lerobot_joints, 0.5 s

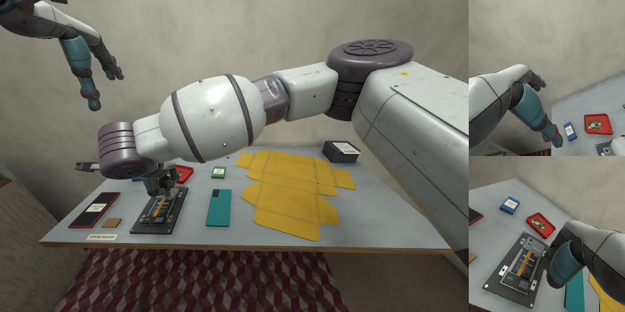R joints 143 13 -103 113 66 -88 112, 657 148 884, 0 0 -100, 99 -16 0, 0, tips 32 56 101, 25 62 154, 8 54 96. L joints 117 50 -38 119 54 -101 46, 731 247 1190, 35 2 -94, -94 0 -35, 119, tips 22 14 152, 30 -130 154, 6 -130 154. Torso joints 276. Base. Camera 268 -13 1247, 84 -12 -52, -14 -99 0
{"right_j1.pos": 143.3, "right_j2.pos": 12.9, "right_j3.pos": -103.4, "right_j4.pos": 113.4, "right_j5.pos": 66.4, "right_j6.pos": -87.5, "right_j7.pos": 112.1, "right_grip.pos": 0, "right_thumb_x.pos": 31.8, "right_thumb_y.pos": 56.3, "right_thumb_z.pos": 101.0, "right_index_x.pos": 25.4, "right_index_y.pos": 62.2, "right_index_z.pos": 154.4, "right_middle_x.pos": 8.4, "right_middle_y.pos": 53.9, "right_middle_z.pos": 96.1, "left_j1.pos": 117.1, "left_j2.pos": 50.2, "left_j3.pos": -38.3, "left_j4.pos": 119.3, "left_j5.pos": 53.9, "left_j6.pos": -101.0, "left_j7.pos": 46.2, "left_grip.pos": 100, "left_thumb_x.pos": 21.5, "left_thumb_y.pos": 13.6, "left_thumb_z.pos": 151.9, "left_index_x.pos": 29.9, "left_index_y.pos": -129.6, "left_index_z.pos": 153.6, "left_middle_x.pos": 5.8, "left_middle_y.pos": -130.1, "left_middle_z.pos": 154.5, "t1.pos": 275.9, "forward.pos": 0.0, "left.pos": 0.0, "turn_left.pos": 0.0}

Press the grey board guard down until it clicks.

{"right_j1.pos": 141.3, "right_j2.pos": 11.1, "right_j3.pos": -105.0, "right_j4.pos": 105.8, "right_j5.pos": 64.6, "right_j6.pos": -84.0, "right_j7.pos": 107.8, "right_grip.pos": 0, "right_thumb_x.pos": 30.2, "right_thumb_y.pos": 54.6, "right_thumb_z.pos": 100.4, "right_index_x.pos": 25.4, "right_index_y.pos": 60.1, "right_index_z.pos": 153.2, "right_middle_x.pos": 8.4, "right_middle_y.pos": 53.9, "right_middle_z.pos": 93.5, "left_j1.pos": 117.5, "left_j2.pos": 50.1, "left_j3.pos": -38.2, "left_j4.pos": 119.2, "left_j5.pos": 54.0, "left_j6.pos": -101.3, "left_j7.pos": 46.1, "left_grip.pos": 100, "left_thumb_x.pos": 21.5, "left_thumb_y.pos": 13.6, "left_thumb_z.pos": 151.9, "left_index_x.pos": 29.9, "left_index_y.pos": -129.6, "left_index_z.pos": 153.6, "left_middle_x.pos": 5.8, "left_middle_y.pos": -130.1, "left_middle_z.pos": 154.5, "t1.pos": 273.5, "forward.pos": 0.0, "left.pos": 0.1, "turn_left.pos": 0.0}
